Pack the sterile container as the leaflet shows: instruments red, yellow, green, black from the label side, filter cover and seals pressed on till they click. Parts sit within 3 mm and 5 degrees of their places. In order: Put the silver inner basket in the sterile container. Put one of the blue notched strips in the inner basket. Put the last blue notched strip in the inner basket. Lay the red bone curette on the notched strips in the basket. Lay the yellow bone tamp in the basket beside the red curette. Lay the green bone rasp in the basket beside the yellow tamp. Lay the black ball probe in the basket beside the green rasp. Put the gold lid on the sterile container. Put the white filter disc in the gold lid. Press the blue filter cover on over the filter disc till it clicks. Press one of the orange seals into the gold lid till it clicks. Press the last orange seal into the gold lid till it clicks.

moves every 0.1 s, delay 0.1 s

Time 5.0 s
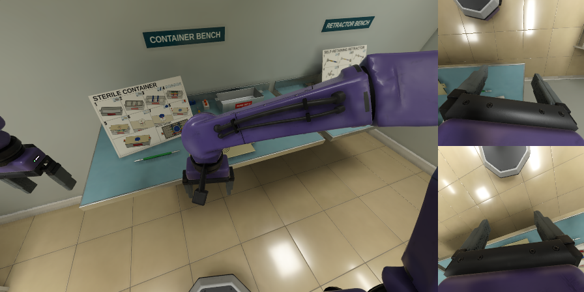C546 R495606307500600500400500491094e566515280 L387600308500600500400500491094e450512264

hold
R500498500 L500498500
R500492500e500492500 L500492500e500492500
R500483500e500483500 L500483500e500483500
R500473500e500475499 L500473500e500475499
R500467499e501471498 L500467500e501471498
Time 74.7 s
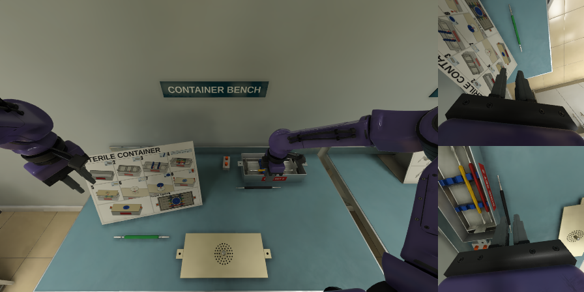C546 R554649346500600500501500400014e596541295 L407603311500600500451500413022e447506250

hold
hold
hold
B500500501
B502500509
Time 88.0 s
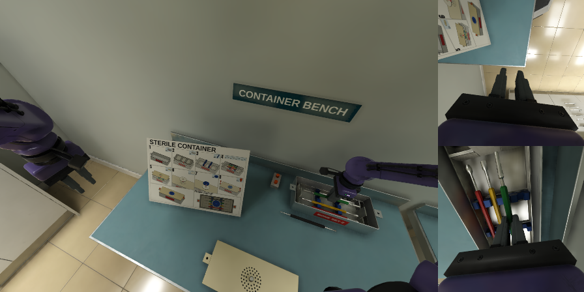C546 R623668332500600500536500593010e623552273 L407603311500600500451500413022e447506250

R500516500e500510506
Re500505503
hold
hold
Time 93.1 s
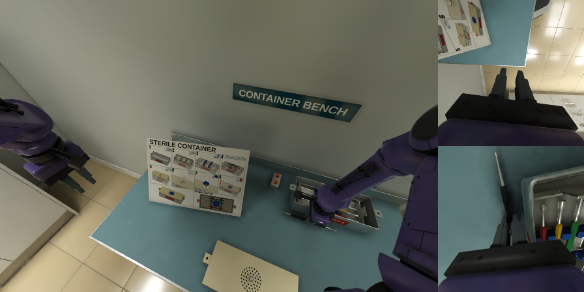C546 R595677312500600500537500593010e594541295 L407603311500600500451500413022e447506250

R501445501e513460456
R507443505e517464451
R515448512e520474453
R527461523e525491463
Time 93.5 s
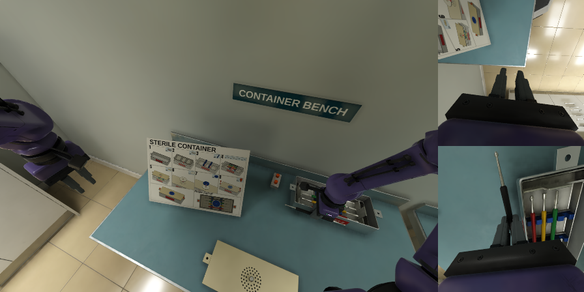C546 R596661314500600501537499593010e598529284 L407603311500600500451500413022e447506250

R539475533e528506477
R547489539e529520491
R550500542e528529501
R550508541e525535508
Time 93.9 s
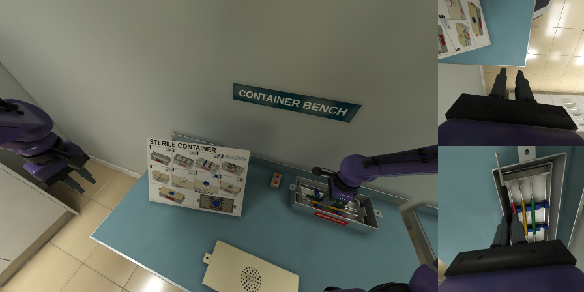C546 R607653323500600500537500593010e607529274 L407603311500600500451500413022e447506250

R548512539e522537511
R541513533
R533511526
R521508517
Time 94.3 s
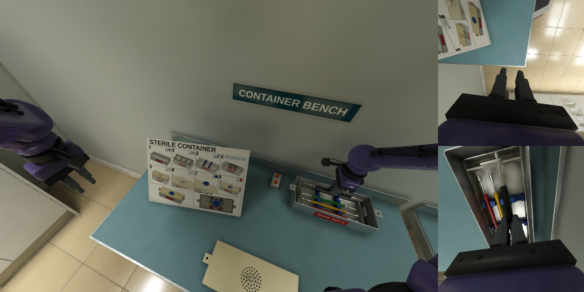C546 R622657335500600499537501593010e614540277 L407603311500600500451500413022e447506250

hold
hold
hold
R500499500500499500500
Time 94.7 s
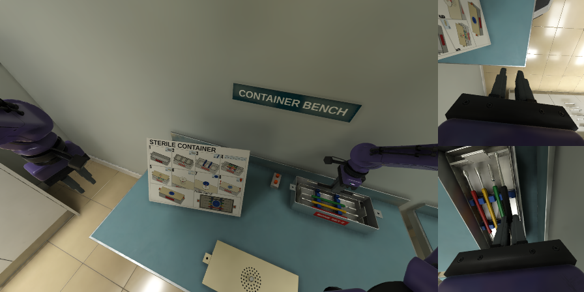C546 R626658338500600500537500593010e615544279 L407603311500600500451500413022e447506250

hold
hold
R500513502
R500527502
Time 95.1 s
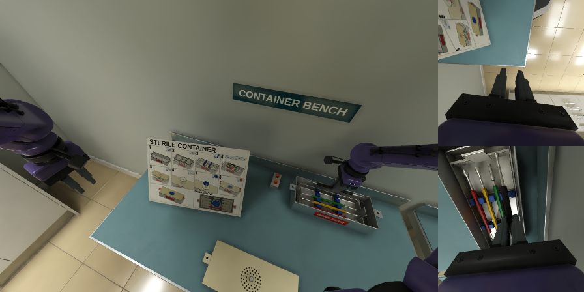C546 R626658338500600500536500593010e615545279 L407603311500600500451500413022e447506250

R500537502
R500538501e502525513
R500533501e502522510
R500526499
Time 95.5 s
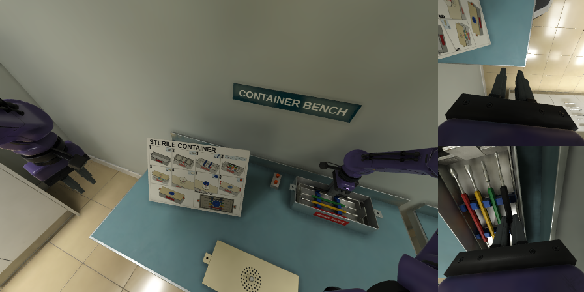C546 R626669339500600499536501593010e615551283 L407603311500600500451500413022e447506250

R500516499
hold
hold
hold
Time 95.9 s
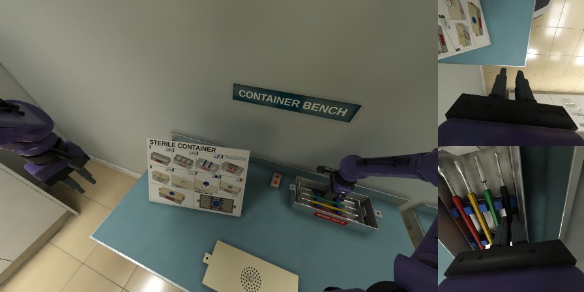C546 R626674339500600500536500593010e616556285 L407603311500600500451500413022e447506250

hold
R499500500500500500510
R499500500500500500504
hold
hold
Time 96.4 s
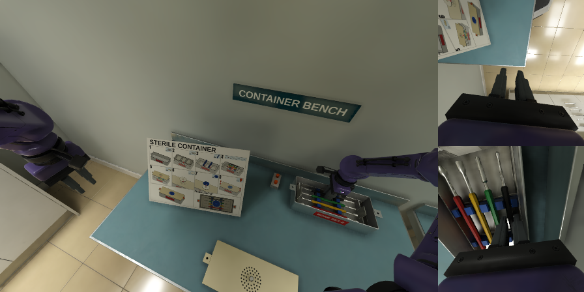C546 R626674339500600500536500593014e616555285 L407603311500600500451500413022e447506250

R500492500
R500479499
R500461499
R500446500e500467479
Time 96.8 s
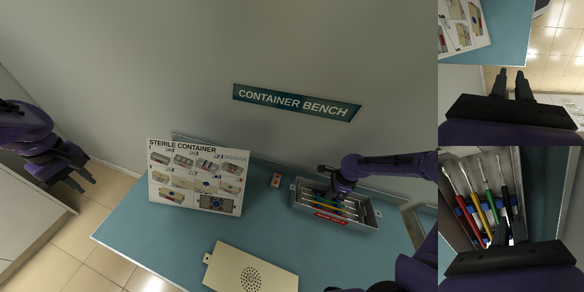C546 R626671339500600500536500593014e616554284 L407603311500600500451500413022e447506250

R497439498500498500500e498462474
R492439495500496500500e497462473
R481448489500491500500e494463474
R468462482499485500500e492467476
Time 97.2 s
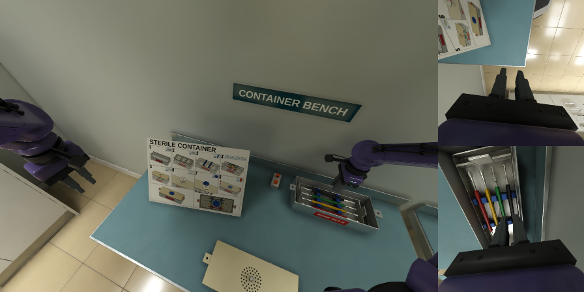C546 R624653338500600501533499594014e615543278 L407603311500600500451500413022e447506250

R457477475499480500500e491472480
R450490471499477500500e490477484
R447498470499476500500e490481489
R446504470499475500500e490484494
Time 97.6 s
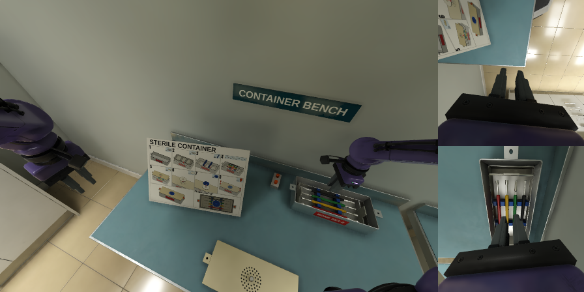C546 R612645331500600501513499599014e613533271 L407603311500600500451500413022e447506250

R446506470500475500500e489487497
R446507470500475500500e488488501
R446507469500475501500
R447507469499475501500
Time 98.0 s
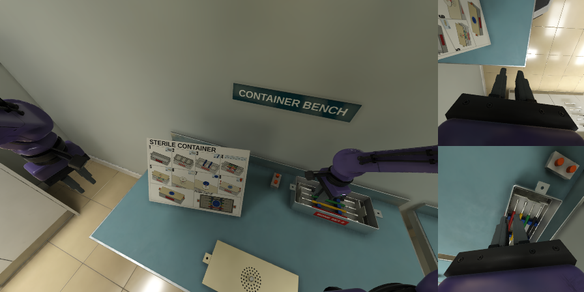C546 R594647322501600501486499599014e609528269 L407603311500600500451500413022e447506250

R452507472499477501500
R459506477499481500500e485494510
R471504483500487500500e489496507
R483502490500492501500e495498503
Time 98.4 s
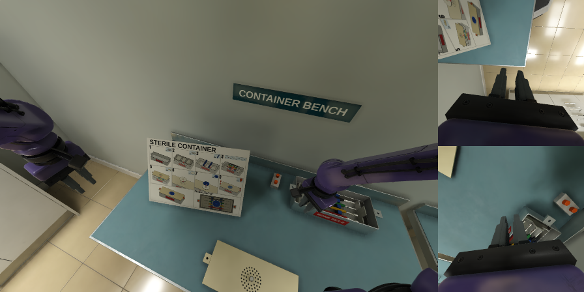C546 R580649313501600500463500593014e604525272 L407603311500600500451500413022e447506250

Re498499501
hold
hold
hold
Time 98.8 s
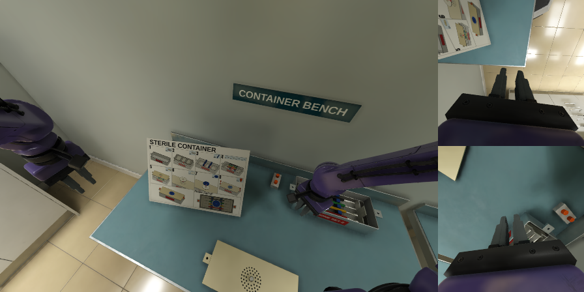C546 R577649312500600500458500591014e602524273 L407603311500600500451500413022e447506250

hold
B499500496
R500500500 B495500483
B489500465
R502500498 L502499499 B483501447
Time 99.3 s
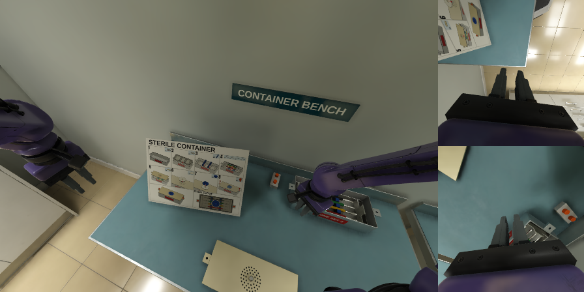C546 R577649311500600500458500591014e602524272 L407603311500600500451500413022e447506250

L503498498 B480501435
B479501430
R501499498500501500500 B479501433
R499500500 L499501501 B481501439
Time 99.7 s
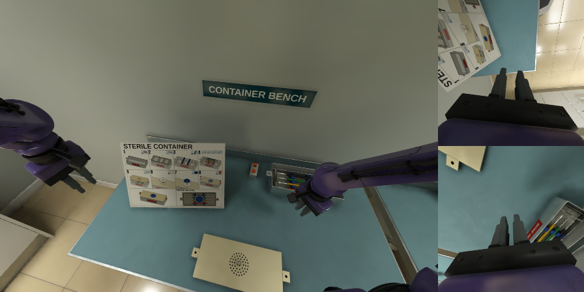C546 R577650312499600500458500591014e602524273 L407603311500600500451500413022e447506251

B485501451
R498500501 B490501468
L499500501
R498500503500499499500 L498501500
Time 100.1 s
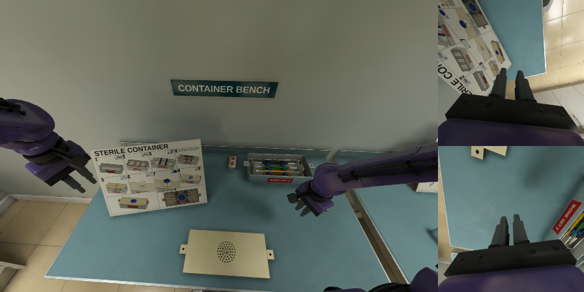C546 R577649312500600500459500591014e602524274 L407603311500600500451500413022e447506251

L497501501
hold
R500500499500500500500
hold
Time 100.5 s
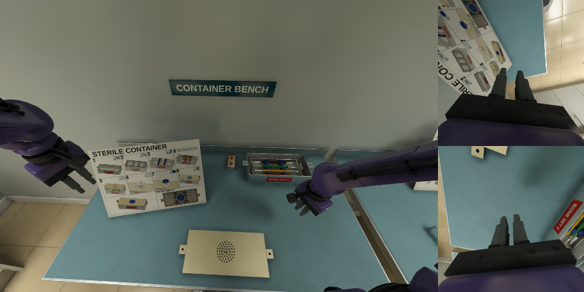C546 R577649312500600500458500591014e602524273 L407603311500600500451500413022e448506250

R501500499
hold
hold
hold
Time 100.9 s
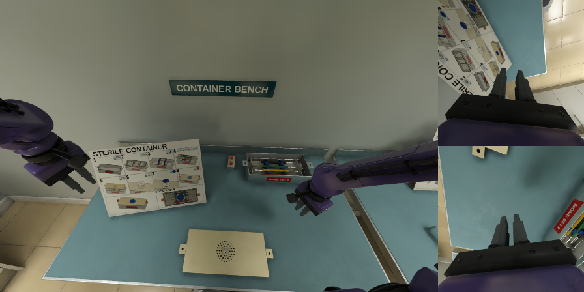C546 R577650312500600500458500591014e601524274 L407603311500600500451500413022e447506250

hold
hold
R489500499500495500516
R475501498500490500500
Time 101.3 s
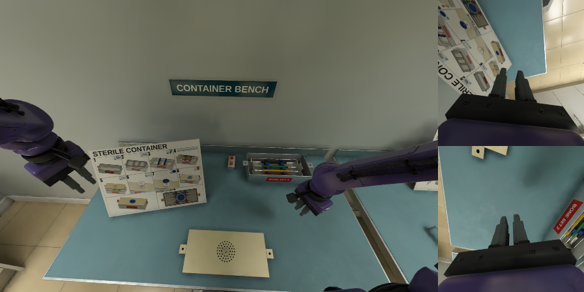C546 R577649312500600500458500591014e601524273 L407603311500600500451500413022e447506250

R460502496500484500500e480498518
R450502494500480500500e475499522
R444503491500477500500e471500524
R443505489500476500500e466501526
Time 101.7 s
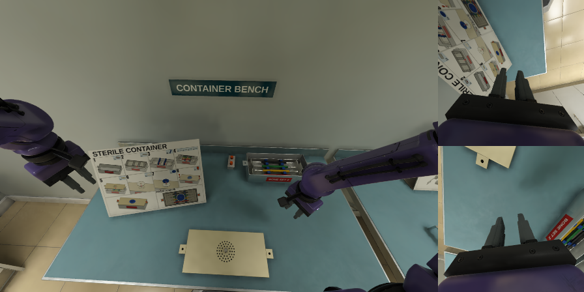C546 R567650311500600500446500584030e596523278 L407603311500600500451500413022e447506250

R443507486500476500500e462502526
R443509484500475501500
R443510482500475501500
R444511480500475501500
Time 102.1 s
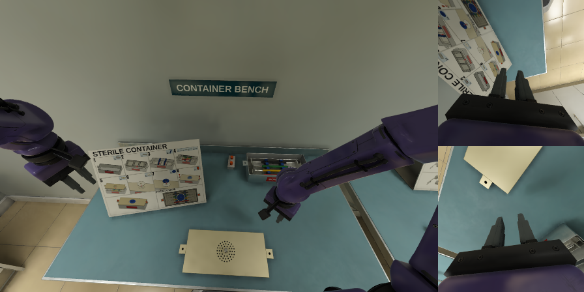C546 R549652307501600500426501567030e584524286 L407603311500600500451500413022e447506250

R445513477500475501500e450508520
R446514475500475501500
R447516472499475501500
R448517470499476501500e445514511
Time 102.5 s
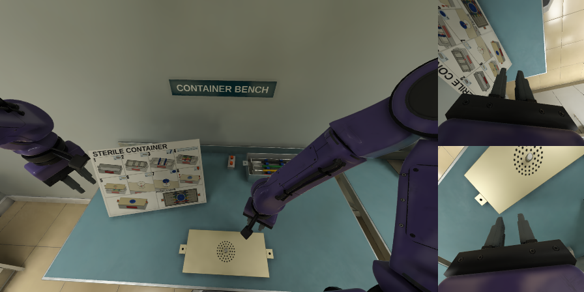C546 R532656301501600501411501545030e568525293 L407603311500600500451500413022e447506250

R450519469500476501500e444516507
R452519468500477501500
R459518470500480501500
R468514475500484501500
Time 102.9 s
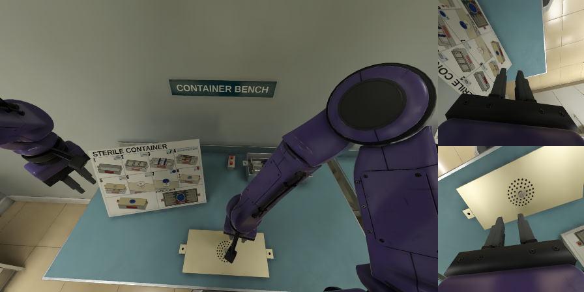C546 R516661291501600500402501520030e550530296 L407603311500600500451500413022e447506250

R480510483500490500500
R490505492500494500500
hold
hold
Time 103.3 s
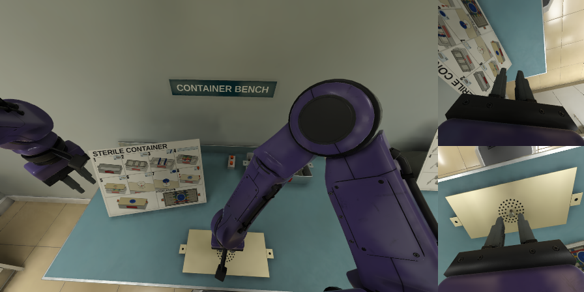C546 R508665285501600501400501506030e540533295 L407603311500600500451500413022e447506250

hold
hold
R501509501e497507505
R502518501e495516510
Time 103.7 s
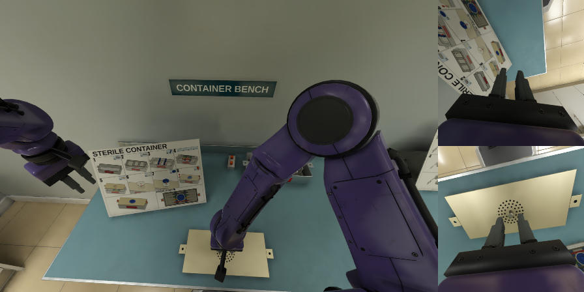C546 R507665285500600500400500505030e540533295 L407603311500600500451500413022e447506250

R502524501e496524515
R501525501500500501500e501528518
R500522501e504526517
R500518500e505523514
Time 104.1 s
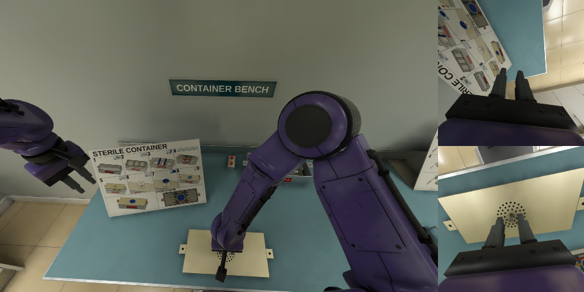C546 R508671285500600500400500505030e539540299 L407603311500600500451500413022e447506250

R500512500
hold
hold
hold
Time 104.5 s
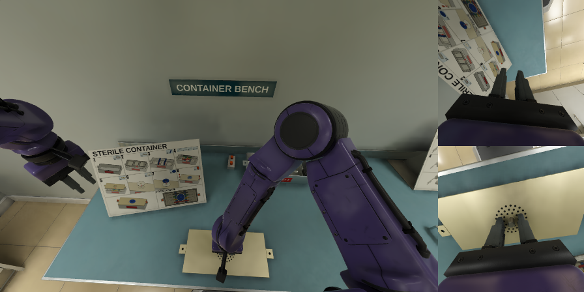C546 R508676285500600500400500505030e540545303 L407603311500600500451500413022e447506250

hold
R500500500500500500470
hold
hold
hold
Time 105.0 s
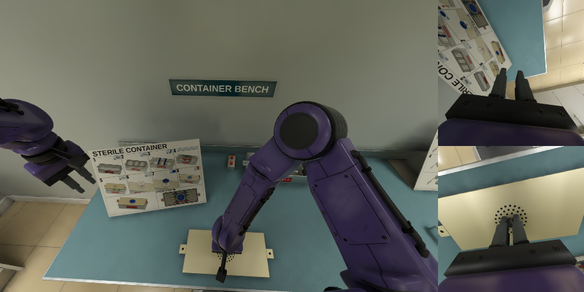C546 R508676285500600500400500505013e540545303 L407603311500600500451500413022e447506250

R502492502
R506479506
R514465515
R526457526e554467493
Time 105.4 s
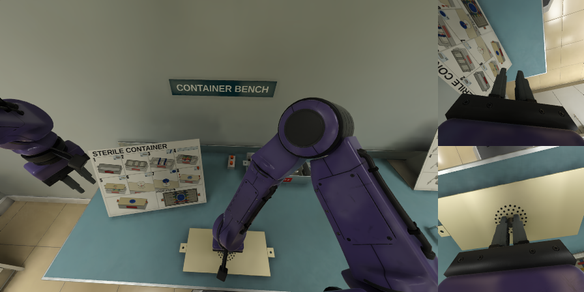C546 R509673286500600500400500505013e541543302 L407603311500600500451500413022e447506250

R537458537e571472494
R545464545e580481494
R549471549e580490491
R551476552e577497488
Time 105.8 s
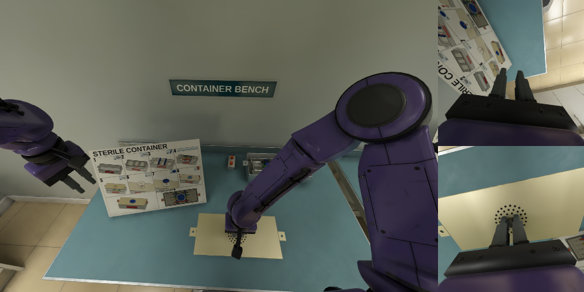C546 R520661298499600500400499505013e560534300 L407603311500600500451500413022e447506250

R551479554e570504486
R550482556500500499500e563509486
R548485559e553513487
R546487561e543516490
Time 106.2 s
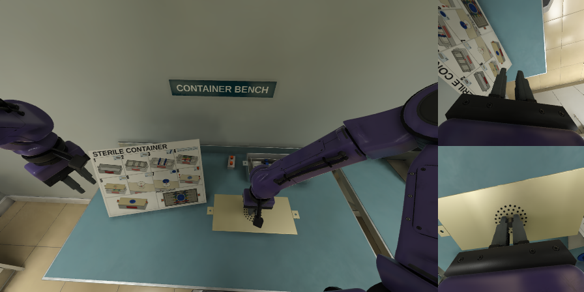C546 R535654315499600500400499504013e584534296 L407603311500600500451500413022e447506250

R544489564e533518494
R540491567e524520499
R537493569e514522505
R533494570e506524510
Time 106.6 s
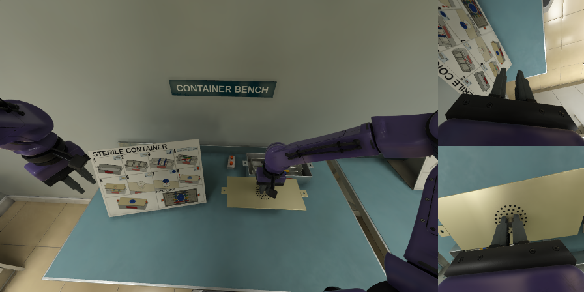C546 R549651335500600500400500504013e596540294 L407603311500600500451500413022e447506250

R531496571e499525515
R528498572e492528519
R526501573e485531523
R525504572e480536525
